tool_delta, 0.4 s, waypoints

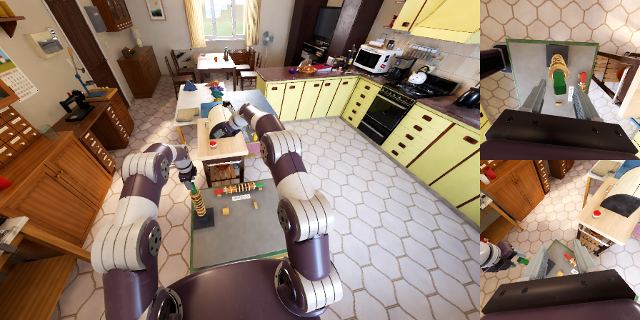R -96 467 661, -59 70 40, 56 0 83, 50. L -255 674 506, 0 100 5, -5 -5 100, 52. Base. Camera 1102, 0 71 71, 100 0 0

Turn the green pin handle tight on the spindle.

R500500500500500500500 L540462466497500500525 B500500500
